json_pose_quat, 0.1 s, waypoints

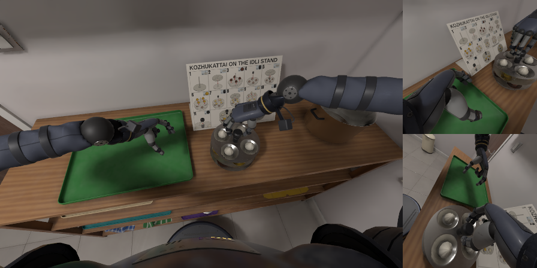R 451 -157 167, 0 -1 -100, 23 97 -1, 37, tips 15 21 125, 23 73 126, 6 73 126, -10 40 66, -22 39 59. L 441 104 151, -15 -48 -86, -95 31 0, 76, tips 15 -1 124, 24 -92 125, 6 -92 125, -10 -40 66, -21 -39 60. Base. Head -3 55. Camera 122 -5 640, 57 -3 -82, -6 -100 0
{"right": {"position": [0.451, -0.157, 0.167], "rotation": [0.002, 0.114, 0.994, -0.003], "gripper": 0.037, "thumb": [0.015, 0.021, 0.125], "index": [0.023, 0.073, 0.126], "middle": [0.006, 0.073, 0.126], "ring": [-0.010, 0.040, 0.066], "little": [-0.022, 0.039, 0.059]}, "left": {"position": [0.441, 0.104, 0.151], "rotation": [0.210, 0.568, -0.780, 0.154], "gripper": 0.076, "thumb": [0.015, -0.001, 0.124], "index": [0.024, -0.092, 0.125], "middle": [0.006, -0.092, 0.125], "ring": [-0.010, -0.040, 0.066], "little": [-0.021, -0.039, 0.060]}, "base": [0.000, 0.000, 0.000], "head": [-0.060, 0.960]}

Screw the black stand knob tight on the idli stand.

{"right": {"rotation": [0.002, -0.052, 0.999, -0.002], "gripper": 0.036, "index": [0.024, 0.072, 0.126], "middle": [0.006, 0.073, 0.125], "little": [-0.021, 0.039, 0.059]}, "left": {"position": [0.441, 0.104, 0.152], "rotation": [0.211, 0.567, -0.781, 0.154], "gripper": 0.075, "ring": [-0.010, -0.041, 0.065]}, "base": [0.000, 0.000, 0.001], "head": [-0.070, 0.955]}
